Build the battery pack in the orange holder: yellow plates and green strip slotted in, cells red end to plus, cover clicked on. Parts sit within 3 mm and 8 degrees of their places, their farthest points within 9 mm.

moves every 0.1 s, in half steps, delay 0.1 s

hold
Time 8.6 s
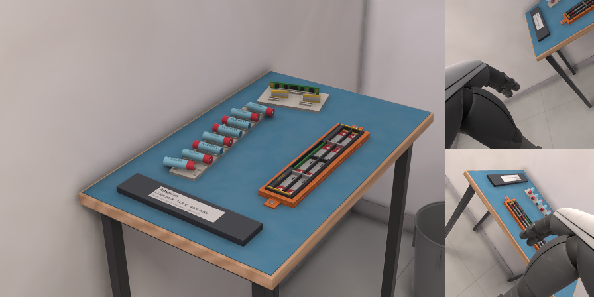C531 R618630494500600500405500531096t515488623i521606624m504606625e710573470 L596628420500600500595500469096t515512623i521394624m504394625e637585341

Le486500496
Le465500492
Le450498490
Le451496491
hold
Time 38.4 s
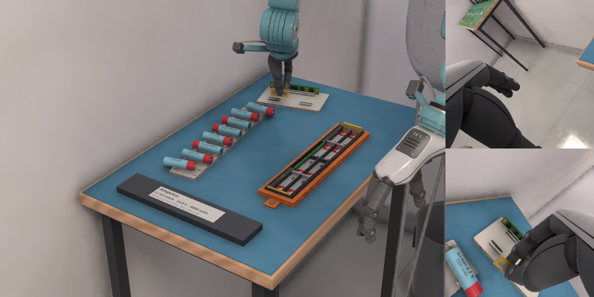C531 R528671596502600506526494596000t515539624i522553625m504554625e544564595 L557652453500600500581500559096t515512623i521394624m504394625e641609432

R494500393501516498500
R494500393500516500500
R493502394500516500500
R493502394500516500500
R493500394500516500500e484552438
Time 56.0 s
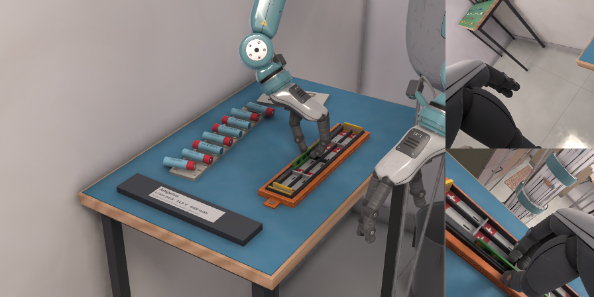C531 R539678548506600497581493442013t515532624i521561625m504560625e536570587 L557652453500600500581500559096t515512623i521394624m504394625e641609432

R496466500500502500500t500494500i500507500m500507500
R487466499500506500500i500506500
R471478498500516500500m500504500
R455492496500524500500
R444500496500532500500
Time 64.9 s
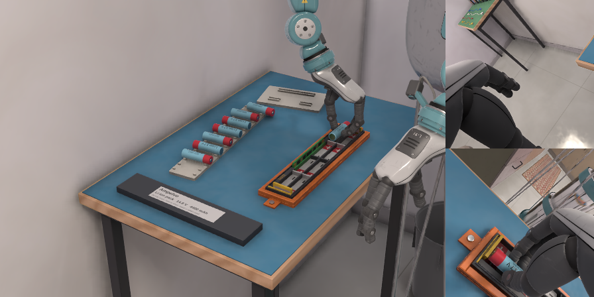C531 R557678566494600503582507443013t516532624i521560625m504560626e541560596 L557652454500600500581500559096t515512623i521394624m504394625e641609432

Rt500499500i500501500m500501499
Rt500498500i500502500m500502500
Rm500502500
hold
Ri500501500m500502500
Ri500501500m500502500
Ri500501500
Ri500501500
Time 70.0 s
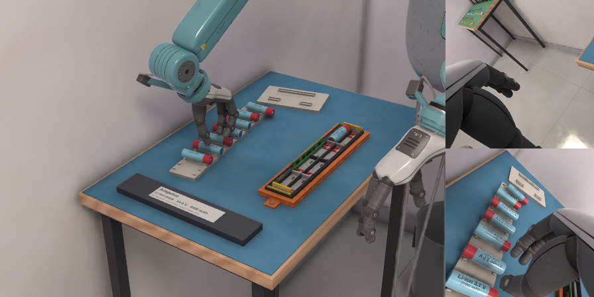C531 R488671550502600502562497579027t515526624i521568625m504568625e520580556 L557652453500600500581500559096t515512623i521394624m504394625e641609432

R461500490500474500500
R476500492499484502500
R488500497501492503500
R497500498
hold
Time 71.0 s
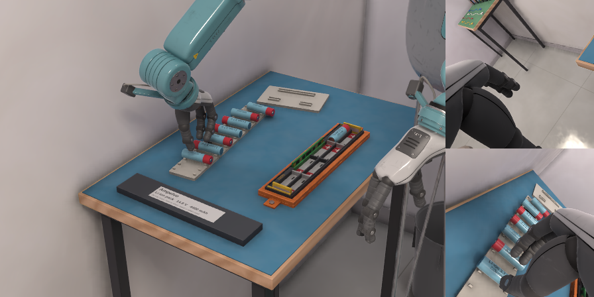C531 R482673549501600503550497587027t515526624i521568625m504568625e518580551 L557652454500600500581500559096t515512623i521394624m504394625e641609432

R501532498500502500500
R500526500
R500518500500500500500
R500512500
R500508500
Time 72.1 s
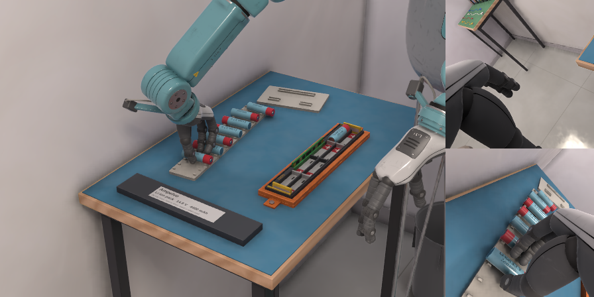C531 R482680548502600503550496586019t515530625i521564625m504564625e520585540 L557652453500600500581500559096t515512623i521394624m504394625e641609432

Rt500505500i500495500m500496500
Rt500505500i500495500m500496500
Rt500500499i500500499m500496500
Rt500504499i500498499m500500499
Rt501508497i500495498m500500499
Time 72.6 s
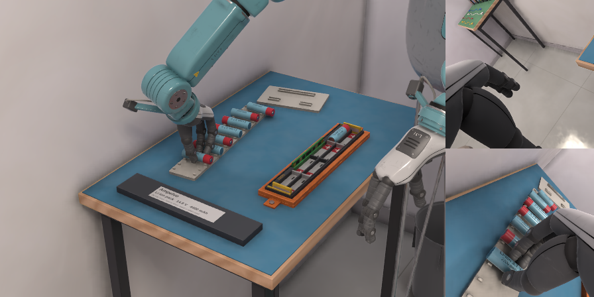C531 R482680548502600503551497586015t515531625i521562625m504561625e520585540 L557652454500600500581500559096t515512623i521394624m504394625e641609432

Rt501513496i499493498m500499499
Rt501511497m500497499
hold
Ri500493498
hold
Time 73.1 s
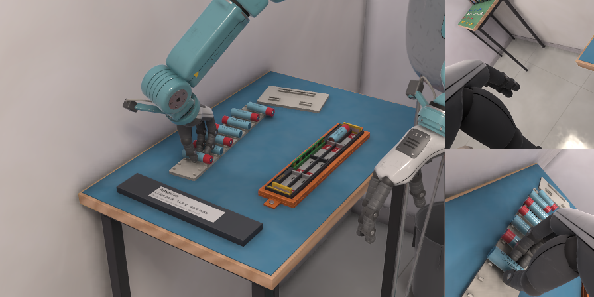C531 R482680548502600503551497586013t515533624i521561625m504562625e520585540 L557652453500600500581500559096t515512623i521394624m504394625e641609432

hold
R500488500
R500474500
R500464500500502500500
R504460498500506500500
R513472494498516499500
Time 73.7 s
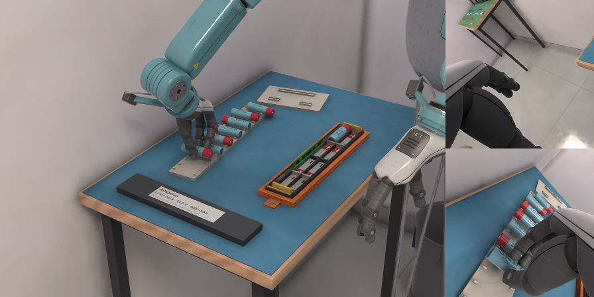C531 R482674548501600503551497586013t515533624i521561625m504562625e519581549 L557652454500600500581500559096t515512623i521394624m504394625e641609432

R521488489497528501500
R528496485499536502500
R533498481499538502500
R538500481497538501500
R538500481497540501500
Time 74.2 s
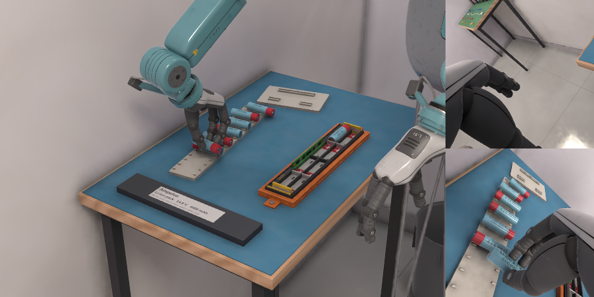C531 R489671544501600501573499568013t515533624i521561625m504562625e520581554 L557652453500600500581500559096t515512623i521394624m504394625e641609432

R539500479499540502500
R537500478499540502500
R537500478499538502500
R537500478499538502500e520508524
R538500481499540502500
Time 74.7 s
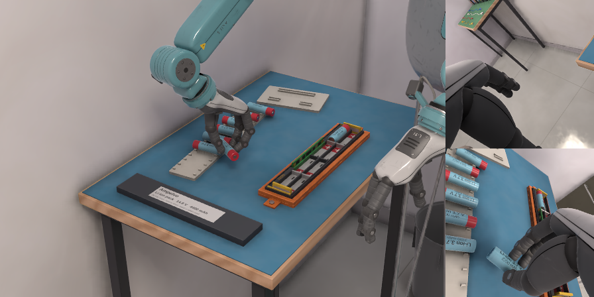C531 R499671539499600500593501537013t515533624i521561625m504562625e523582560 L557652453500600500581500559096t515512623i521394624m504394625e641609432

R538500481499540502500
R536500480499538502500
R537500478499538502500
R539500479499540502500
R539500479499540502500
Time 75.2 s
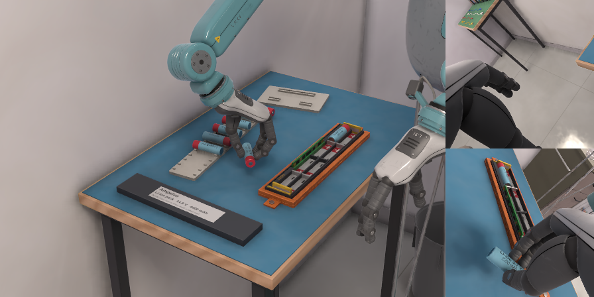C531 R510671533497600500600503501013t515533624i521561625m504562625e529582568 L557652453500600500581500559096t515512623i521394624m504394625e641609432

R539500479499538502500
R537500478501538503500
R537502478501540503500
R537504478499540502500
R536506480499538502500
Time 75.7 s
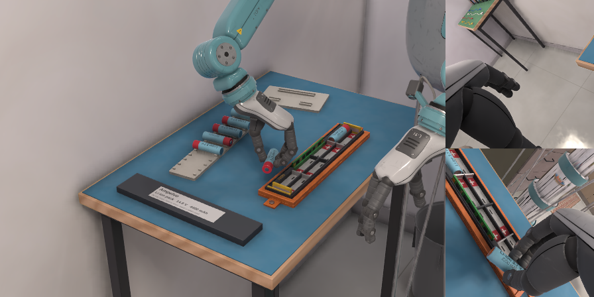C531 R520672527495600502593506464013t515533624i521561625m504562625e534581576 L557652453500600500581500559096t515512623i521394624m504394625e641609432

R531504484501536503500
R522504488502530501500
R514502492500520500500
hold
R503500499
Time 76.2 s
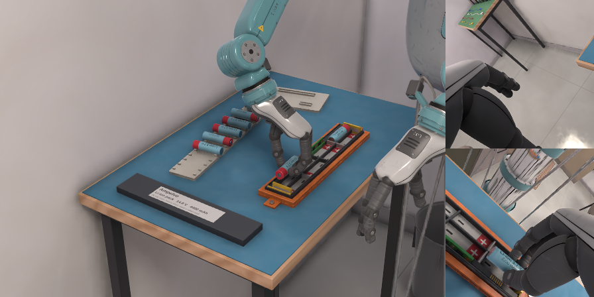C531 R526673524494600504581507441013t515533624i521561625m504562625e538580580 L557652453500600500581500559096t515512623i521394624m504394625e641609432

R500500500500500500500
hold
R500500500
R497504498
R494508499503502499500
R496514500
R498518499
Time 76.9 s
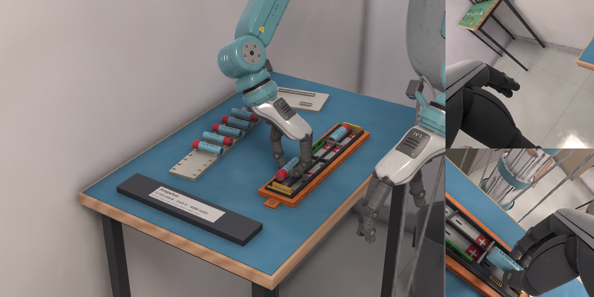C531 R525674524495600506580508441013t515533624i521561625m504562625e538582578 L557652453500600500581500559096t515512623i521394624m504394625e641609432

R500518500
R500514500t501507498i500495499
R498508499t500502500i500498500m500499500
Rt500499500i500501500m500501500
Rt500499500m500502500
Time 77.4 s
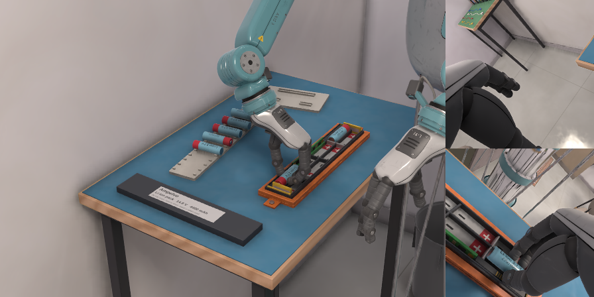C531 R525678524495600506580508441014t515533625i521561626m504562625e538584577 L557652453500600500581500559096t515512623i521394624m504394625e641609432

Rt500498500i500502500m500502500
Ri500502500m500502500
Rm500501500
Rt500498500
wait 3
R503490502499500497500t501506500i500495500m500496500
R503480502498500496500
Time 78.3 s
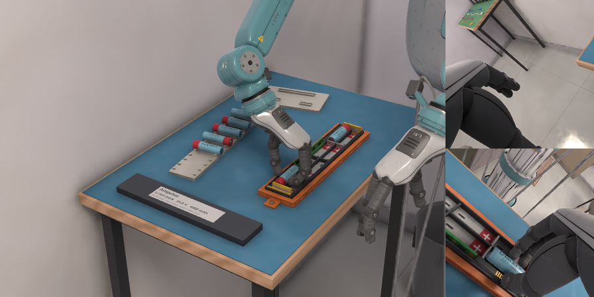C531 R525677524495600506580507441020t515529625i521564625m504564625e538583577 L557652453500600500581500559096t515512623i521394624m504394625e641609432

R498478499493500496500t500506500i500495500m500496500
R494482494491500495500t500505500i500494500m500495500
R492490490494500494500t500505500i500494500
R490498489496500495500t500505500i500494500m500495500
R494506491t500505500i500494500m500495500
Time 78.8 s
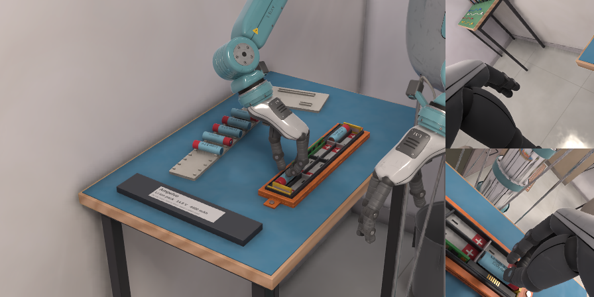C531 R524673522499600501580501440003t515538625i522555626m504557625e537582577 L557652454500600500581500559096t515512623i521394624m504394625e641609432

R498512499t500505500m500495500
R500516500t500502499m500499500
R500518500t501509497i499494497m500498499
R498516499t502517494i498489495m500496498
R497514501t501514495i499490496m500497498
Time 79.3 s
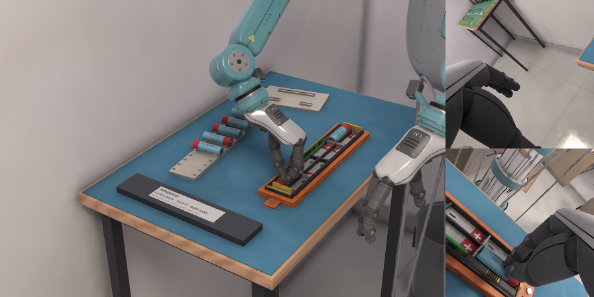C531 R524676522500600500580500440000t515542625i521551626m504553625e538585575 L557652453500600500581500559096t515512623i521394624m504394625e641609432

R499514502t501508498i499494499m500499500
R499514502
hold
hold
R499500502
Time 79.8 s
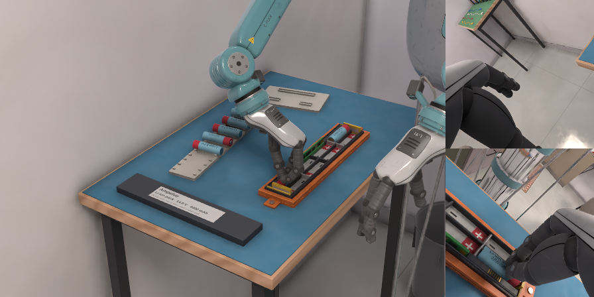C531 R524677521500600499580500440000t514541625i521549625m504552624e538585575 L558652453500600500581500559096t515512623i521394624m504394625e641609432

R498488503
R495476504500496500500t501503498i500501500m500503500
R493470507500490500500t501492500i501512502m500510501
R487478513500478500500t501485500i500516501m500515501
R478492520500470500500t501486500i500517500
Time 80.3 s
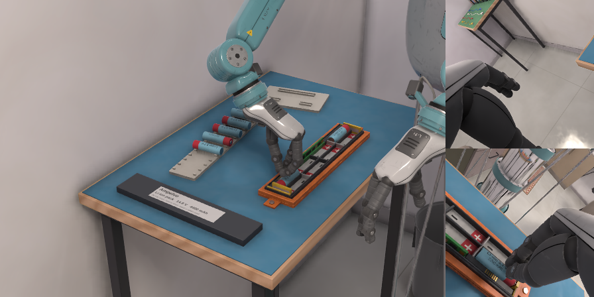C531 R523672523500600500583500445003t514538625i521553626m504558625e535582577 L557652453500600500581500559096t515512623i521394624m504394625e641609432

R473500525501464498500
R470500529501462498500
R469500530500460500500
R469500530500460500500
R470500529501460498500
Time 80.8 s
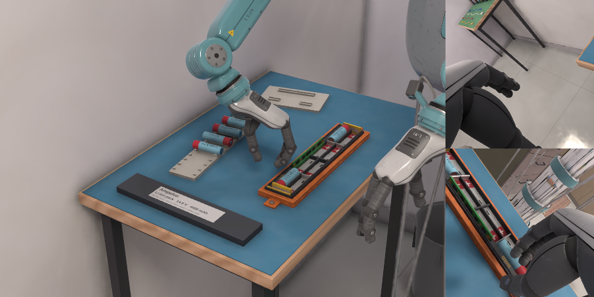C531 R515671530500600500597500476026t515526624i521568626m504567626e530582570 L557652453500600500581500559096t515512623i521394624m504394625e641609432

R470500529501460498500
R470500529500462500500
R469500530500462500500
R469500530500460500500
R470500529502460501500
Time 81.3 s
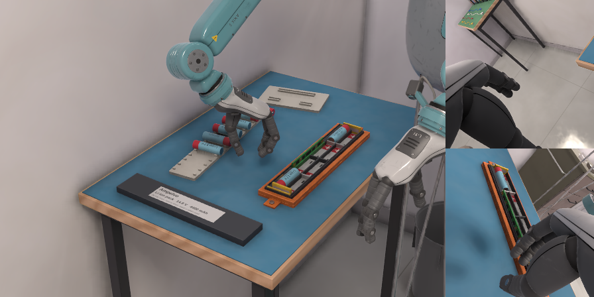C531 R507671538502600500599498513026t515526624i521568626m504567626e526581564 L557652454500600500581500559096t515512623i521394624m504394625e641609432

R470500529503462499500
R469500530501462498500
R469500530500460500500
R470500529502460501500
R470500529502462501500
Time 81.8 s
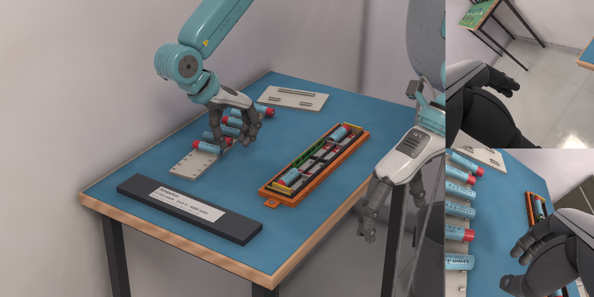C531 R499671546502600501588498548026t515526624i521568626m504567626e523580561 L557652453500600500581500559096t515512623i521394624m504394625e641609432

R470502529500462500500
R469500530500460500500
R469500530502460501500
R471500527502462501500
R474500524501466498500
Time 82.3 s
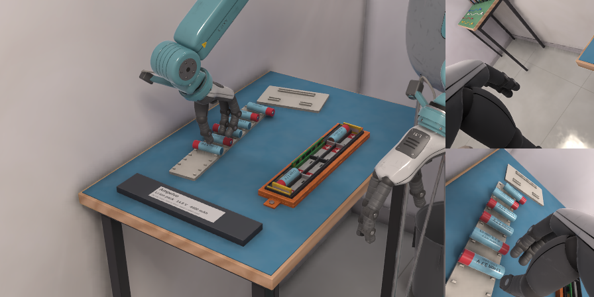C531 R491671554502600502565497576026t515526624i521568626m504567626e521579560 L557652454500600500581500559096t515512623i521394624m504394625e641609432

R482500517501474498500
R489500510502484501500
R495500504
R499500502500498500500
hold
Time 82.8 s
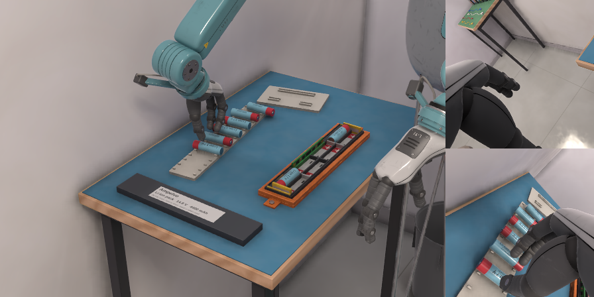C531 R487671558502600503551496586026t515526624i521568626m504567626e521578561 L557652453500600500581500559096t515512623i521394624m504394625e641609432

R500500500
R500502500
R500510500
R500518500
R501528498
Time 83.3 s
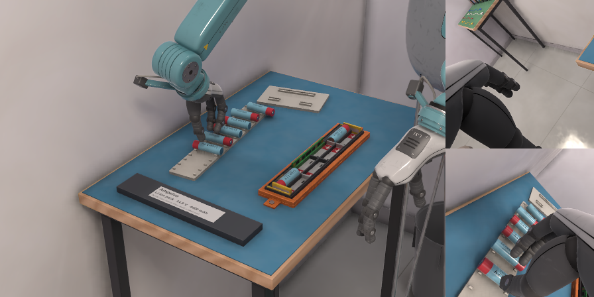C531 R487673558502600503551496586026t515526624i521568626m504567626e521579559 L557652454500600500581500559096t515512623i521394624m504394625e641609432

R498532499499500502500
R499526497
R500516500
R500510500
R500508500
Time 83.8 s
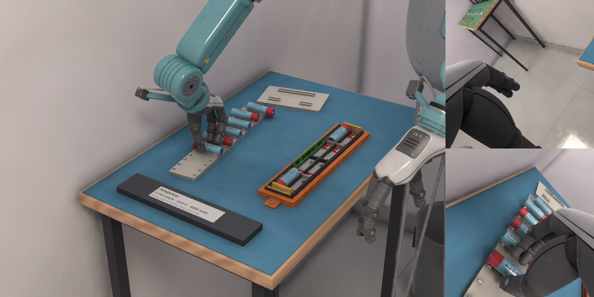C531 R487679557501600503551497586026t515526624i521568626m504567626e522583554 L557652454500600500581500559096t515512623i521394624m504394625e641609432

hold
hold
Rt500504500i500496500m500497500
Rt500507500i500494500m500495500
Ri500494500m500495500
Rt500505500i500493500m500495500
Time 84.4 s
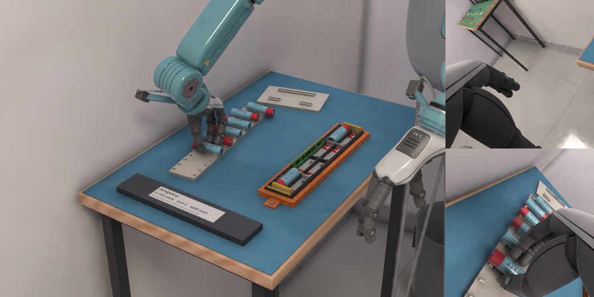C531 R487679557501600503551497586020t515529625i521565626m504564625e522583553 L557652453500600500581500559096t515512623i521394624m504394625e641609432

Ri500493500m500495500
Rt500502499i500497499m500499499
R500502500t501507498i500496498m500499499
Rt501512496i500495497m500499498
Ri500494498m500498499
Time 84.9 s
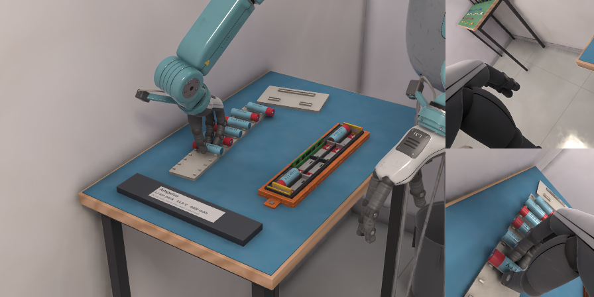C531 R487680557501600503551497586014t515531625i521560626m504561625e522583553 L557652454500600500581500559096t515512623i521394624m504394625e641609432

Rt501512497i500493498m500497499
Rt501510497
hold
hold
R500488500
R500474500
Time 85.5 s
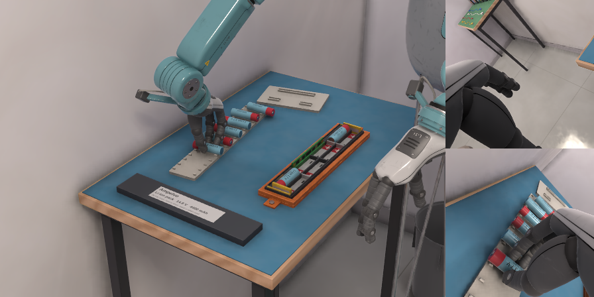C531 R487679557501600503551497586013t515533624i522560626m504561625e522582554 L557652453500600500581500559096t515512623i521394624m504394625e641609432

R502462501500502500500
R507460500500506500500
R521472501497518501500
R534488502497528501500
R549498504497536501500
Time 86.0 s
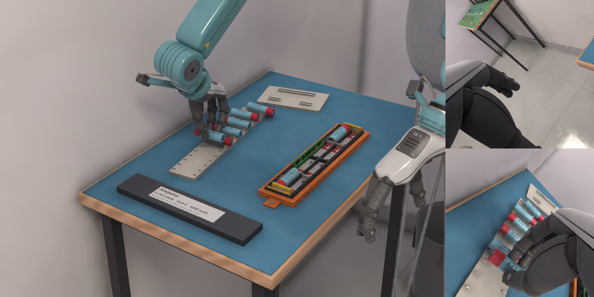C531 R490671558501600502558498581013t515533624i522560626m504561625e522577564 L557652453500600500581500559096t515512623i521394624m504394625e641609432

R558500505496538502500
R562500506496538502500
R565500505498540503500
R565500505498540503500e525488544
R563500504496540502500
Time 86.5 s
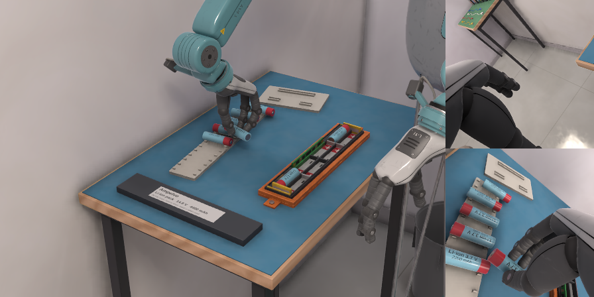C531 R506671559498600500583502556013t515533624i522560626m504561625e527574576 L557652454500600500581500559096t515512623i521394624m504394625e641609432

R563500504496538502500
R563500504498538503500
R563500504498540503500
R565500505499540502500
R563498504499538502500
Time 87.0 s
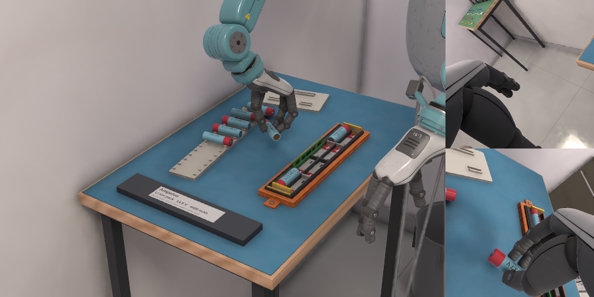C531 R523671560494600499597506522013t515533624i522560626m504561625e532568586 L557652453500600500581500559096t515512623i521394624m504394625e641609432

R563498504498538503500
R565500505500538504500
R565500505501540503500
R563500504501540503500
R563500504500538504500
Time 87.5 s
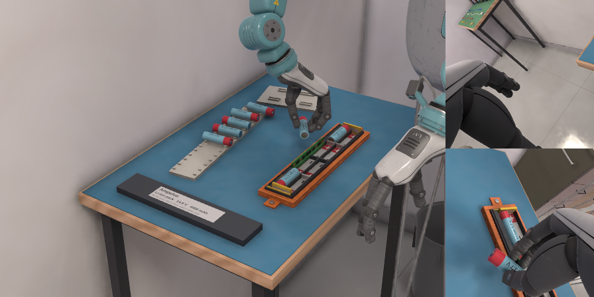C531 R540671561491600502598510485013t515533624i522560626m504561625e536560593 L557652454500600500581500559096t515512623i521394624m504394625e641609432

R564502502500538504500
R563504504501538503500
R559506504501538503500
R553506502501538503500t502510497i499492497
R539504501501530503500
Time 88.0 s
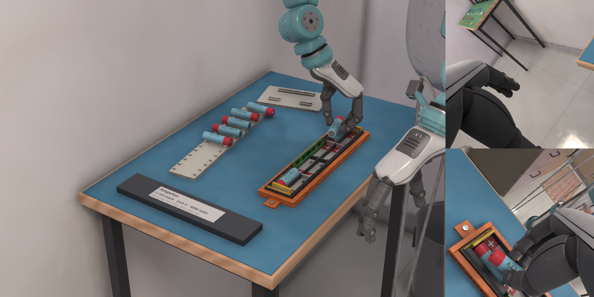C531 R557672562488599507587513452013t515533624i522560626m504561625e538556596 L557652453500600500581500559096t515512623i521394624m504394625e641609432

R525502501502520501500
R512500500500510500500
hold
hold
R498504499500500500500
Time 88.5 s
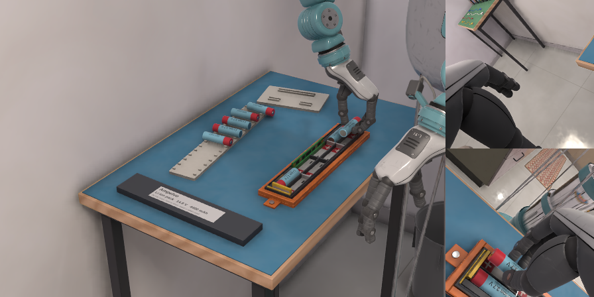C531 R562673562488599509579514441013t515533624i521560625m504561625e539556596 L557652453500600500581500559096t515512623i521394624m504394625e641609432

R497508498
R498512499
R500516500
R500516500
R500512500t501508498i499494498
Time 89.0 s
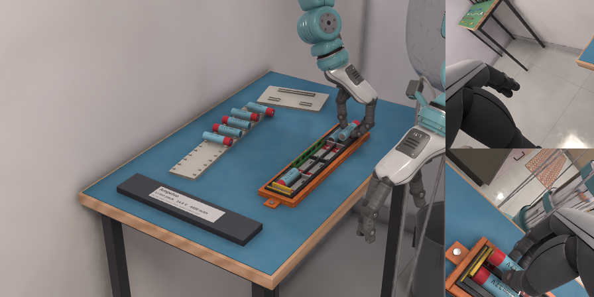C531 R561676562488599508579514441013t515533624i521560625m504561625e541559596 L557652454500600500581500559096t515512623i521394624m504394625e641609432

R500506500t500503500i500498500m500499500
R500502500t500499500i500501500m500501500
Rt500499500i500501500m500502500
Rt500498500i500501500m500502500
Rt500497500i500502500m500502500
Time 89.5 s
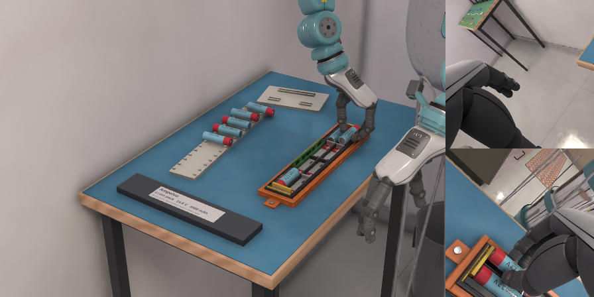C531 R561677562488599509579514441015t515533624i521562626m504563625e541560596 L557652453500600500581500559096t515512623i521394624m504394625e641609432

Rt500496500
Rt500496500
Rt500495501
Rt500495501
hold
hold
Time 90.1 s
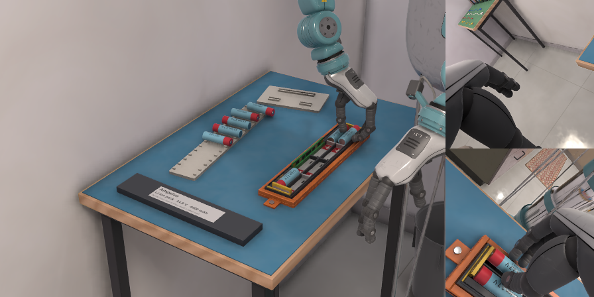C531 R561677562488599509579514441018t515531624i521564626m504564625e541560596 L557652453500600500581500559096t515512623i521394624m504394625e641609432

R500492504498500496500t500497501i500497500m501499500
R500482507494500494500t500502501i500493500m501495500
R504480509492500490500t500505500m500495500
R506484513490500486500t500506500i500493500m500495500
R508492514491500488500t500506500i500493500m500495500
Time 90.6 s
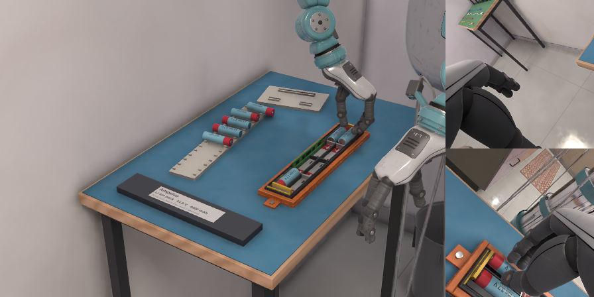C531 R562673564495600503580506440010t515533625i521557626m504559625e541557597 L557652453500600500581500559096t515512623i521394624m504394625e641609432

R509500512494500491500t500505500i500493499m500495500
R505506508496498495500t500506500i500495499m500494500
R501510503t500506500m500494500
R498516499500500500500t500506500
R501518498t500508497i499495498m500497498
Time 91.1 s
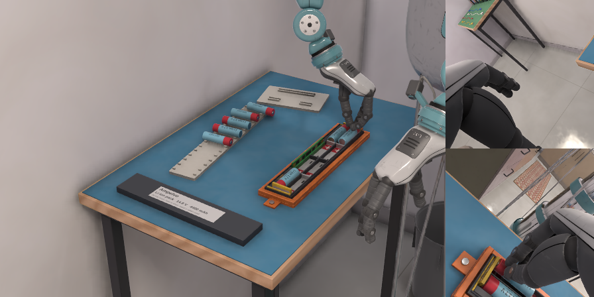C531 R563675566500600500580500441000t515540625i521552626m504550625e543559597 L557652453500600500581500559096t515512623i521394624m504394625e641609432

R499518502t501513495i499491496m500497498
R497516501t501507497i499494498m500499500
R496514502t501508498i499492498
Rt501507498
hold
